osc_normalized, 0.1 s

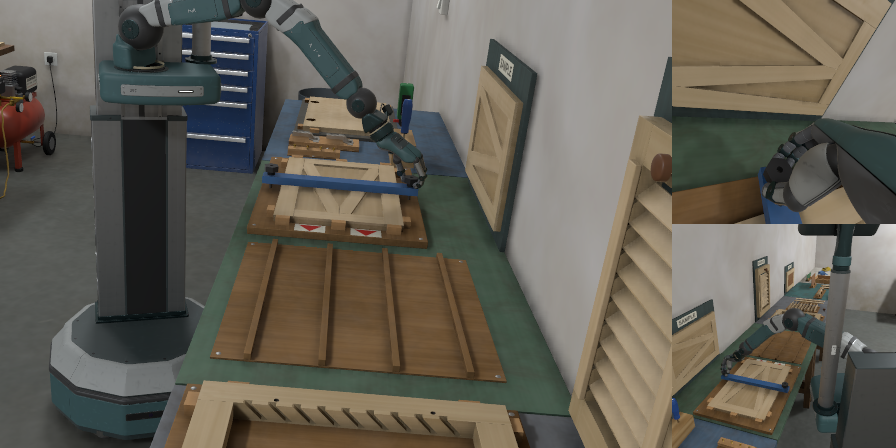R 435 644 54, -19 31 -93, 85 53 1, 27, tips 17 24 124, 25 66 126, 7 67 124. Base. Camera 2093 -123 643, -88 30 -37, 30 95 8

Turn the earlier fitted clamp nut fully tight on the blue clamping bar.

[0.000, 0.000, 0.000, 0.000, 0.000, 0.000, 0.74, -0.010, -0.089, 0.044, 0.011, 0.058, 0.023, 0.004, 0.048, 0.016, 0.000, 0.000, 0.002]
